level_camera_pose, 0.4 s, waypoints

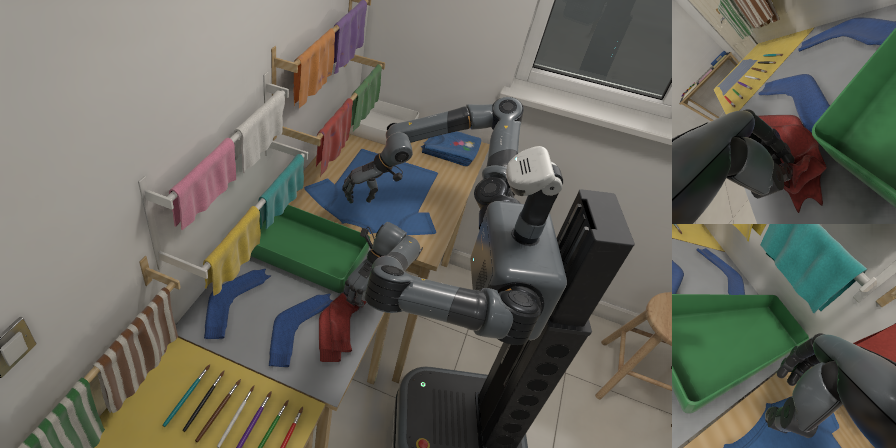R 157 1184 1387, 1 100 0, -100 1 3, 40, tips 17 18 123, 26 75 125, 6 75 124, -15 76 121. L 145 1304 1072, 0 100 0, 68 0 73, 0, tips 17 -44 121, 24 -56 124, 6 -56 123, -13 -53 121. Base. Camera 1346, 5 68 73, 100 -7 0
R539796597501600500400501503040t500500500i500500500m500500500r500500500 L536826518500600500568500573000t500500500i500500500m500500500r500500500 B500500500

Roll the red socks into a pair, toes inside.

L536828517500600500569500572000t504477488i499517493m500507497
